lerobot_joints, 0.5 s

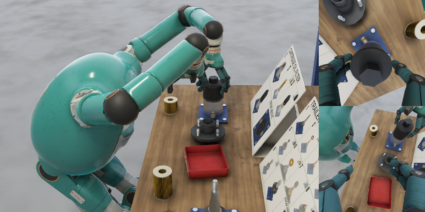R joints 145 79 -78 107 147 -85 37, 387 -91 250, -26 49 -83, 88 48 0, 85, tips 0 -52 145, 12 50 147, -12 50 147. L joints -32 139 88 109 -63 92 -144, 436 188 131, 0 0 -100, -89 46 0, 90, tips 0 55 145, 12 -52 147, -12 -53 146. Torso joints 306. Base. Camera 684 -1380 870, -26 85 -46, 96 27 -5
{"right_j1.pos": 145.4, "right_j2.pos": 79.5, "right_j3.pos": -77.5, "right_j4.pos": 106.9, "right_j5.pos": 147.3, "right_j6.pos": -84.7, "right_j7.pos": 37.1, "right_grip.pos": 68, "right_thumb_x.pos": 0.0, "right_thumb_y.pos": -51.9, "right_thumb_z.pos": 145.3, "right_index_x.pos": 11.5, "right_index_y.pos": 50.3, "right_index_z.pos": 146.9, "right_middle_x.pos": -11.5, "right_middle_y.pos": 50.3, "right_middle_z.pos": 146.9, "left_j1.pos": -32.0, "left_j2.pos": 138.8, "left_j3.pos": 87.9, "left_j4.pos": 108.8, "left_j5.pos": -63.1, "left_j6.pos": 91.8, "left_j7.pos": -144.4, "left_grip.pos": 72, "left_thumb_x.pos": 0.0, "left_thumb_y.pos": 54.6, "left_thumb_z.pos": 145.4, "left_index_x.pos": 11.5, "left_index_y.pos": -52.5, "left_index_z.pos": 146.7, "left_middle_x.pos": -11.5, "left_middle_y.pos": -53.0, "left_middle_z.pos": 146.5, "t1.pos": 306.4, "forward.pos": 0.0, "left.pos": 0.0, "turn_left.pos": 0.0}

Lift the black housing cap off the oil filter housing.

{"right_j1.pos": 145.3, "right_j2.pos": 79.5, "right_j3.pos": -77.5, "right_j4.pos": 106.9, "right_j5.pos": 147.3, "right_j6.pos": -84.7, "right_j7.pos": 37.1, "right_grip.pos": 68, "right_thumb_x.pos": 0.0, "right_thumb_y.pos": -52.3, "right_thumb_z.pos": 145.5, "right_index_x.pos": 11.5, "right_index_y.pos": 50.5, "right_index_z.pos": 146.8, "right_middle_x.pos": -11.5, "right_middle_y.pos": 50.5, "right_middle_z.pos": 146.8, "left_j1.pos": -32.6, "left_j2.pos": 138.8, "left_j3.pos": 88.6, "left_j4.pos": 108.9, "left_j5.pos": -63.3, "left_j6.pos": 91.9, "left_j7.pos": -164.4, "left_grip.pos": 60, "left_thumb_x.pos": 0.0, "left_thumb_y.pos": 49.8, "left_thumb_z.pos": 145.4, "left_index_x.pos": 11.5, "left_index_y.pos": -44.3, "left_index_z.pos": 146.6, "left_middle_x.pos": -11.5, "left_middle_y.pos": -44.5, "left_middle_z.pos": 146.4, "t1.pos": 306.4, "forward.pos": 0.0, "left.pos": 0.0, "turn_left.pos": 0.0}
